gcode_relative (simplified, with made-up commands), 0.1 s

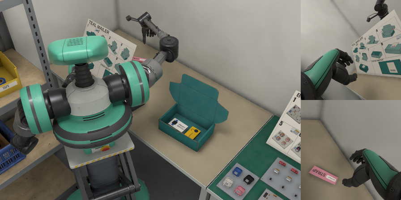R 642 -505 162, 1 2 -100, 77 -64 -1, 70, tips 15 5 124, 21 89 125, 4 90 125, -12 90 121, -28 92 108. L 446 -57 189, 63 -28 -73, -66 30 -69, 36, tips 15 -22 124, 21 -73 125, 4 -73 125, -12 -73 122, -28 -75 109. Base. Camera -928 126 1269, 66 -28 -70, -38 -92 0

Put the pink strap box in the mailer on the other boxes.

T1 G91 G1 X-3.4 Y2.7 Z-16.4 A0.8 B0.4 C0.0 S70.1
T2 G91 G1 X0.0 Y0.0 Z0.0 A0.0 B0.0 C0.0 S36.1
